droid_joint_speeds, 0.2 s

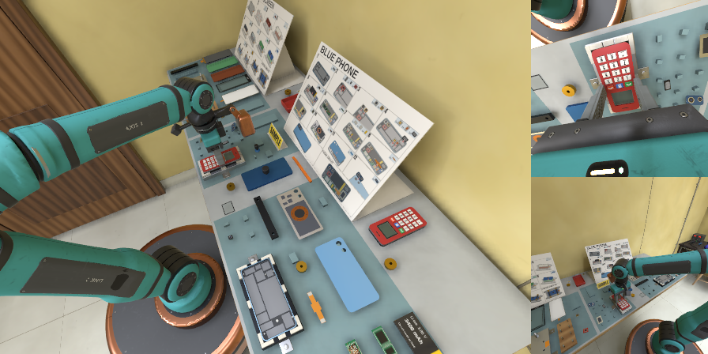R joints -59 -23 131 0 71 36, 239 299 48, 0 0 -100, -39 92 0, 49. Camera 496 -282 646, -13 62 -77, 99 2 -15

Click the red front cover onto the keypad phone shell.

[0.00, 0.01, 0.03, 0.00, -0.03, 0.00, 0.55]
